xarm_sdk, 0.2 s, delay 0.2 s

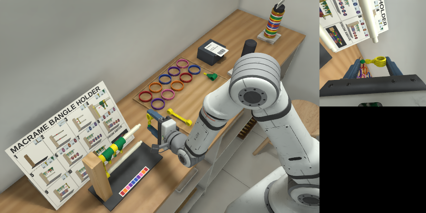R 552 229 208, 98 7 -21, 22 -16 96, 66. Base. Camera 15 547 1015, 54 -36 -76, -56 -83 0
arm.set_servo_cartesian([552.4, 229.3, 207.8, 102.3, -9.8, 92.0])
arm.set_gripper_position(511)
base.move(0.0, 0.0, 0.0)

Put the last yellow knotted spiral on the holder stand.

arm.set_servo_cartesian([543.2, 258.0, 208.2, 99.6, -2.4, 103.7])
arm.set_gripper_position(435)
